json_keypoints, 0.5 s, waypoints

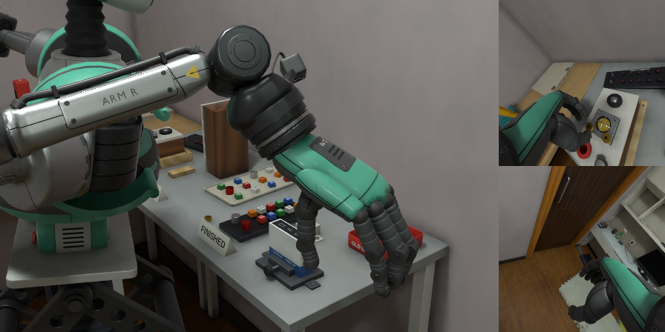R 261 -479 343, 1 -1 -100, 77 -63 1, 60, tips 15 9 124, 21 84 125, 4 84 125, -12 85 122, -27 87 109. L 133 719 143, 11 -3 -99, -30 -95 -1, 24, tips 15 -27 124, 24 -66 125, 6 -66 125, -10 -41 59, -22 -41 53. Base. Camera 50 -907 645, 24 89 -39, 96 -27 -3
{"right": {"points": [260.2, -477.5, 462.9, 230.2, -453.8, 342.3, 292.1, -504.4, 343.4], "thumb": [15.2, 9.4, 124.2], "index": [21.0, 84.2, 125.4], "middle": [4.1, 84.5, 125.3], "ring": [-12.4, 85.1, 121.7], "little": [-27.4, 86.5, 109.4]}, "left": {"points": [119.9, 721.9, 262.5, 126.3, 697.4, 143.1, 139.6, 739.7, 143.3], "thumb": [14.8, -26.6, 124.2], "index": [24.1, -65.9, 125.4], "middle": [5.8, -66.1, 124.8], "ring": [-9.9, -41.4, 59.4], "little": [-22.1, -40.5, 53.1]}, "base": [0.0, 0.0, 0.000]}

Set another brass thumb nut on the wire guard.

{"right": {"points": [260.3, -477.9, 463.5, 230.0, -454.1, 343.0, 292.3, -505.0, 344.1], "thumb": [15.2, 8.8, 124.4], "index": [21.0, 84.6, 125.5], "middle": [4.1, 84.7, 125.3], "ring": [-12.4, 84.9, 121.7], "little": [-27.4, 86.6, 109.4]}, "left": {"points": [119.3, 722.8, 282.4, 125.6, 695.0, 163.2, 140.3, 742.1, 163.2], "thumb": [14.8, -24.5, 124.2], "index": [24.1, -69.3, 125.4], "middle": [5.8, -69.3, 124.8], "ring": [-9.9, -40.6, 65.2], "little": [-21.5, -39.1, 59.3]}, "base": [0.4, 0.0, -0.001]}
